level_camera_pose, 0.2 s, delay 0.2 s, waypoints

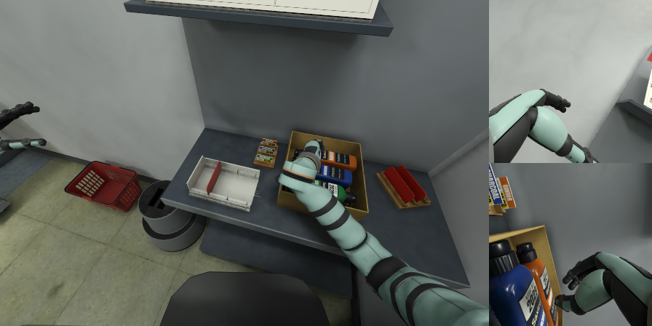R 240 464 392, 63 72 28, 13 -45 88, 19, tips 13 24 105, 18 55 105, 4 55 105. L -414 244 289, 81 2 58, 56 22 -80, 81, tips 13 10 103, 18 -89 104, 3 -89 105. Base. Head 1 48. Camera 1420, 0 79 62, 100 0 0
R560616348563572528513455588019t500500500i500500500m500500500 L396561322581502558556522420081t500500500i500500500m500500500 B500500500 E500500

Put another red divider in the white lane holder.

R588617346564577501551457575019t500499500
